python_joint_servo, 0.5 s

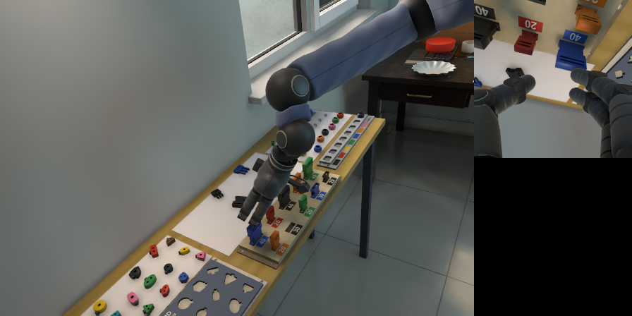R joints 59 43 -84 115 -70 -54 50, 719 -167 110, 50 -1 -87, -12 99 -9, 48, tips 0 -36 177, 15 33 178, -15 35 178. Torso joints 868. Base. Camera 303 387 691, 53 -66 -53, -83 -54 -16
arm.servo_j([1.033, 0.747, -1.461, 2.002, -1.215, -0.947, 0.880])
arm.gripper.move(0.048)
arm.move_thumb(0.000, -0.036, 0.177)
arm.move_index(0.015, 0.033, 0.178)
arm.move_middle(-0.015, 0.035, 0.178)
torso.move(0.868)
base.move(0.000, 0.000, 0.000)

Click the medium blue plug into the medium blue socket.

arm.servo_j([1.088, 0.797, -1.377, 1.720, -1.203, -0.610, 0.772])
arm.gripper.move(0.037)
arm.move_thumb(0.000, -0.031, 0.177)
arm.move_index(0.015, 0.030, 0.178)
arm.move_middle(-0.015, 0.030, 0.178)
